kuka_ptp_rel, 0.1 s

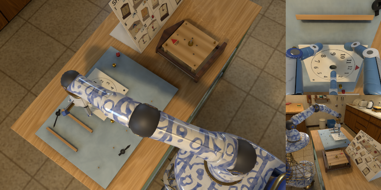R joints -22 59 -26 61 24 65 28, 657 103 61, 0 0 -100, 86 -51 0, 82, tips 0 -36 147, 32 18 147, -65 38 148. Torso joints 516. Base. Camera 209 279 1213, 22 -28 -93, -82 -57 -3

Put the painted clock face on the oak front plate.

GRIP(84.6)
